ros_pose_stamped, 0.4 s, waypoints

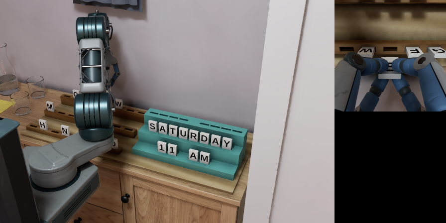R 613 156 161, 1 0 -100, 70 72 0, 16, tips 0 -17 156, 16 0 157, 0 18 157, -17 0 157. Base. Camera -654 -722 917, 78 36 -51, 42 -91 -1
pose: {position: {x: 0.6129, y: 0.1563, z: 0.1612}, orientation: {x: 0.377, y: 0.926, z: 0.000, w: 0.003}}
gripper: {position: 0.0156}
thumb: {thumb_x: 0.0000, thumb_y: -0.0170, thumb_z: 0.1562}
index: {index_x: 0.0164, index_y: 0.0000, index_z: 0.1570}
middle: {middle_x: 0.0000, middle_y: 0.0177, middle_z: 0.1570}
ring: {ring_x: -0.0173, ring_y: 0.0000, ring_z: 0.1567}
base: {forward: 0.0000, left: 0.0000, turn_left: 0.000}

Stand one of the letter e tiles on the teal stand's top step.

pose: {position: {x: 0.5906, y: 0.0001, z: 0.1816}, orientation: {x: 0.377, y: 0.926, z: 0.003, w: 0.009}}
gripper: {position: 0.0009}
thumb: {thumb_x: 0.0000, thumb_y: -0.0120, thumb_z: 0.1540}
index: {index_x: 0.0045, index_y: 0.0000, index_z: 0.1510}
middle: {middle_x: 0.0000, middle_y: 0.0071, middle_z: 0.1515}
ring: {ring_x: -0.0068, ring_y: 0.0000, ring_z: 0.1513}
